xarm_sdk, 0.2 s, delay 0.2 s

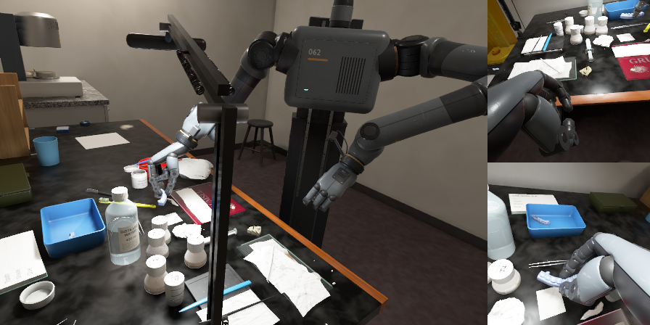R 428 -426 82, 33 14 -93, 16 -98 -9, 0, tips 16 36 123, 24 56 124, 6 45 64, -14 43 57. L 347 -27 65, -26 -34 -90, -90 43 10, 3, tips 17 -33 108, 25 -60 109, 6 -44 75, -13 -40 67. Camera 1078 -119 454, -92 -13 -37, -17 98 7
right.set_servo_cartesian([428.4, -425.8, 81.8, -174.3, -20.5, 7.3])
right.set_gripper_position(0)
right.move_thumb(16.1, 36.3, 123.2)
right.move_index(24.3, 55.6, 124.4)
right.move_middle(5.6, 45.1, 64.2)
right.move_ring(-13.6, 43.0, 57.1)
left.set_servo_cartesian([347.2, -26.6, 65.1, 173.6, -24.5, -112.9])
left.set_gripper_position(24)
left.move_thumb(17.1, -32.6, 108.0)
left.move_index(25.1, -60.0, 108.9)
left.move_middle(5.6, -43.7, 75.0)
left.move_ring(-13.1, -40.2, 66.6)

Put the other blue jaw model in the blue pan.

right.set_servo_cartesian([466.0, -487.3, 84.9, -174.1, -20.4, 23.7])
right.move_thumb(18.1, 47.3, 120.2)
right.move_index(23.3, 44.6, 120.4)
right.move_middle(5.6, 45.2, 64.2)
right.move_ring(-13.5, 43.2, 56.8)
left.set_servo_cartesian([347.3, -26.5, 65.2, 173.6, -24.5, -112.9])
left.set_gripper_position(29)
left.move_thumb(17.1, -32.7, 108.1)
left.move_index(25.0, -60.1, 109.0)
left.move_middle(5.6, -43.7, 75.2)
left.move_ring(-13.2, -39.8, 66.3)
